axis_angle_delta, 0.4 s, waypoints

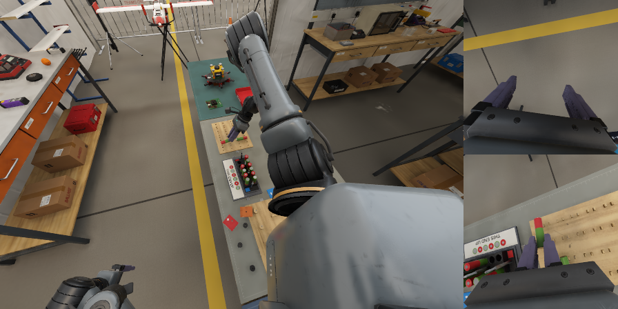R 215 -621 79, 46 26 -85, 25 -96 -16, 17. L 534 30 20, 0 0 -100, 0 100 0, 94. Base. Head -85 55. Camera 166 -72 716, 5 -57 -82, -100 -8 0

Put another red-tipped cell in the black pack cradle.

right position: -1.1 4.1 1.4; rotation: 0.16 0.94 -0.29 24.7; gripper: 0.0
left position: 0.0 0.0 0.0
base: 0.0 0.0 0.0
head: 0.1 0.0
